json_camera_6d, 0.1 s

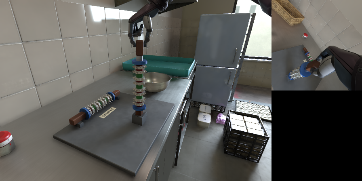R 12 -152 487, 2 92 40, -100 -2 8, 10, tips 12 22 104, 13 54 105, 6 36 58, -8 33 52, -17 33 47. Base. Camera 372, -1 -92 -40
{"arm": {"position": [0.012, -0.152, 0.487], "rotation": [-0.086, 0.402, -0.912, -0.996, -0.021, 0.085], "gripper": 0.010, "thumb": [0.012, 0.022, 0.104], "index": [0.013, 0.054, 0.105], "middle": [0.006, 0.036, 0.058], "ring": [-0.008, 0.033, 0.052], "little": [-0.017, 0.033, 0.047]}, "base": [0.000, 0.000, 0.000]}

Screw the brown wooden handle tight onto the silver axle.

{"arm": {"position": [0.011, -0.152, 0.486], "rotation": [-0.480, 0.360, -0.800, -0.877, -0.181, 0.444], "gripper": 0.000, "thumb": [0.014, 0.034, 0.101], "index": [0.014, 0.044, 0.101], "middle": [0.006, 0.036, 0.056], "ring": [-0.008, 0.034, 0.051], "little": [-0.017, 0.033, 0.045]}, "base": [0.000, 0.000, 0.000]}
